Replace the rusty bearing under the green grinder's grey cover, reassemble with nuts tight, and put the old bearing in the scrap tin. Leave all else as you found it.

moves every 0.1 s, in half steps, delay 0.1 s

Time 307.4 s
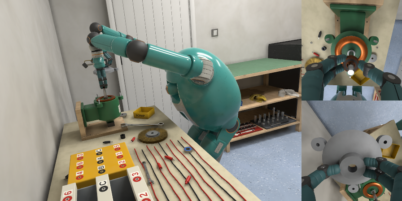C517 R421545596500600500597500476038t500472630i512528631m488527631e460513653 L431561534501600500473500596022t500520644i512482646m488479646e485519485

L502442500e510470519
L502446500e510472519
L500466500e505484513
Le502496502
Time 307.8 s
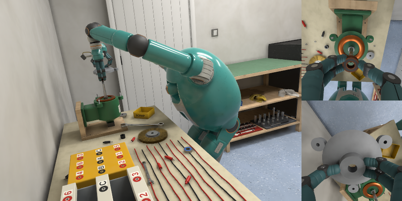C517 R421545596499600500597501476038t500472630i512528631m488527631e460513653 L431549534500600500473500596022t500520644i512482646m488479646e486513489

hold
hold
L527492516
L556490536
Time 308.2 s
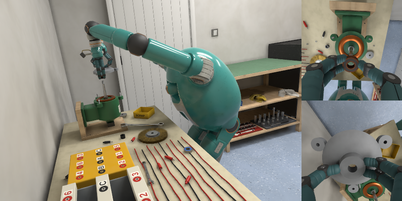C517 R421545596500600500597500476038t500472630i512528631m488527631e460513653 L431548534501600500473500596022t500520644i512482646m488479646e487513489

L570516545500498502500
L572552548
L570574545
L566582544e497518483
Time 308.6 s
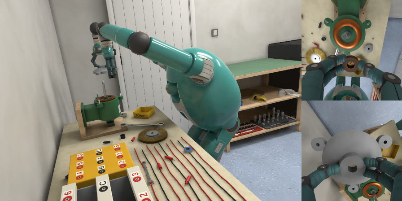C517 R421545596500600500597500476038t500472630i512528631m488527631e460513653 L444553543500600500472500596022t500520644i512482646m488479646e488513485

L563584542e493518493
L561588541e488524500
L557590538500498500500e484526507
L556592536e481530512
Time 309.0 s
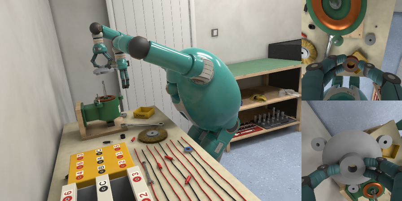C517 R421545596500600500597500476038t500472630i512528631m488527631e460513653 L460574553500600500472500596022t500520644i512482646m488479646e486519484

L554590536e480532518
L555592538e478532526
L553592538e477534532
L550584535e479532532
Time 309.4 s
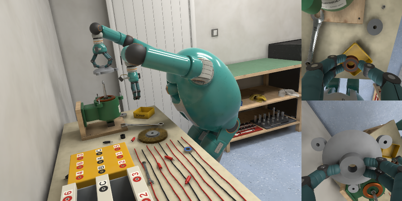C517 R421545596500600500597500476038t500472630i512528631m488527631e460513653 L470592560500600499471501596022t500520644i512482646m488479646e482524487

L532554521e487522524
Le495512505
hold
hold
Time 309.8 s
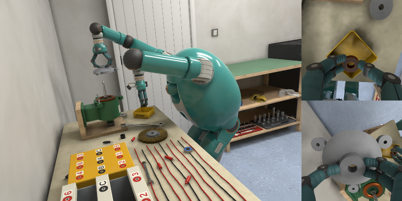C517 R421545596500600500597500476038t500472630i512528631m488527631e460513653 L477604565500600499471500596022t500520644i512482646m488479646e479529492

L499510504500498498500
L500524510500496498500e494512511
L500530508502494500500e494514509
L499528504e495516505
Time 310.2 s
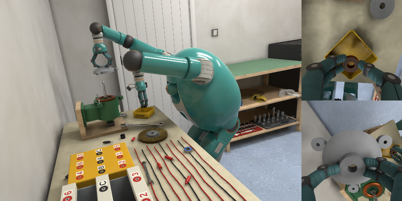C517 R421545596499600500597501476038t500472630i512528631m488527631e460513653 L477607566500600500469500595022t500520644i512482646m488479646e478531494

L500530500500496500500e495516505
L500528500500496500500e494514507
L500528500500496500500e497514505
L502534500500496500500t500474488i500521491m500525489e495516503
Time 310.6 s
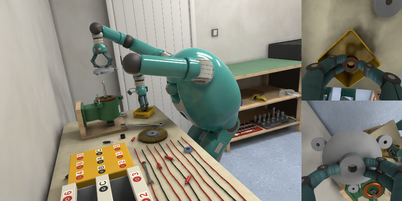C517 R421545596500600500597500476038t500472630i512528631m488527631e460513653 L477613567500600500466500594022t500520644i512482646m488479646e477534495

L500524502t500491497i500507498m500509497
Lt500501500i500499500m500499500
Lt500502500i500498500m500498500
Lt500503500i500497500m500497500
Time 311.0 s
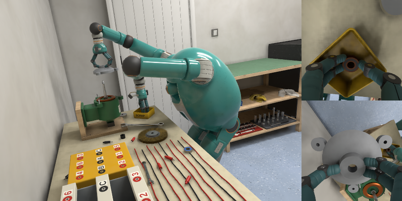C517 R421545596500600500597500476038t500472630i512528631m488527631e460513653 L477618567500600500465500594025t500521644i512481646m488478646e477536495

Li500497500m500497500
Lt500502500
Li500496500
Lt500502501i500496500m500499500
